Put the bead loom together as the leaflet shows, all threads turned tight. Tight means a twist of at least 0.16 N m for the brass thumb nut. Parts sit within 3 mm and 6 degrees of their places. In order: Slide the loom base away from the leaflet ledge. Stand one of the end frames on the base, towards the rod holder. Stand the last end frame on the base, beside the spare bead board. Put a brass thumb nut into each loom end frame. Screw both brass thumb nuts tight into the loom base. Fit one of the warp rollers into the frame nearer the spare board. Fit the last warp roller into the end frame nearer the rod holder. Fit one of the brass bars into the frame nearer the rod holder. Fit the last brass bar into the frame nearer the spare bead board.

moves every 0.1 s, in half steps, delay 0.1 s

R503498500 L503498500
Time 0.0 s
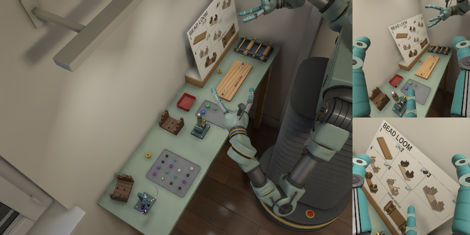C556 R553746560400507496496496600142t500418647i571541647m429541647e585685532 L526743429493507600595469508142t500582647i571459647m429459647e566794347

B500502500
B501507499
B502515498
B504523496
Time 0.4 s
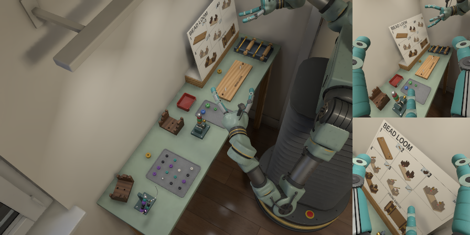C556 R552746559400507497496497600142t500418647i571541647m429541647e584685530 L525743428494508600595469508142t500582647i571459647m429459647e565794345

B505530495
B506537494
B506544494
B507550493
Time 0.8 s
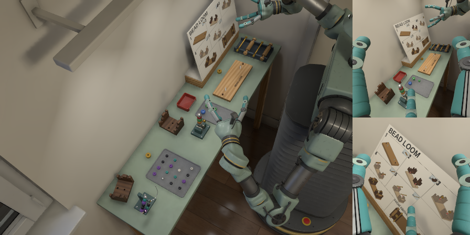C556 R546746548400507498498496600142t500418647i571541647m429541647e577685519 L517743417495507600595469507142t500582647i571459647m429459647e556794334

B509555492
B510560491
L500498497 B510564490
B510567489
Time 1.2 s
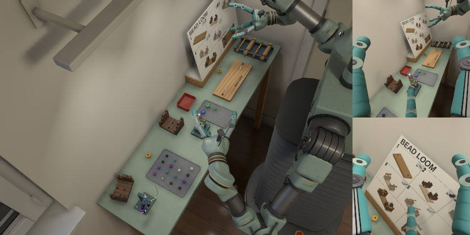C556 R536746530400507500500496600142t500418647i571541647m429541647e566685500 L503743401498507600595469505142t500582647i571459647m429459647e540794316

B511570489
B511572489
B511572489
B511572489
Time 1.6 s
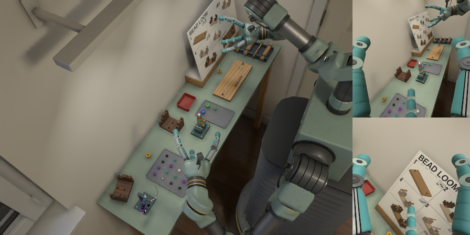C556 R523746509400507504503496600142t500418647i571541647m429541647e553685479 L487743380501507600595469502142t500582647i571459647m429459647e521794295

B512572490
B511570490
B511567490
B510564490
